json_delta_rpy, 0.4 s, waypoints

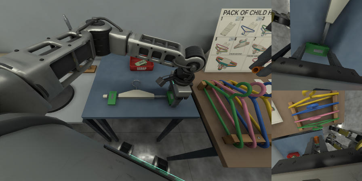R 414 -201 1030, 0 0 -100, -93 -37 0, 17. L 402 -36 813, 0 0 -100, 93 37 0, 69. Base. Head 22 53. Camera 109 28 1198, 56 22 -80, 37 -93 0

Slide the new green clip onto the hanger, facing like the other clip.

{"right": {"position": {"x": 0.1, "y": -0.1, "z": 0.0}, "grip": 0.00}, "left": {"position": {"x": -14.9, "y": 38.1, "z": -1.0}, "rotation": {"roll": 0.2, "pitch": 0.1, "yaw": 0.0}, "grip": 0.57}, "head": {"pan": -0.1, "tilt": 0.0}}
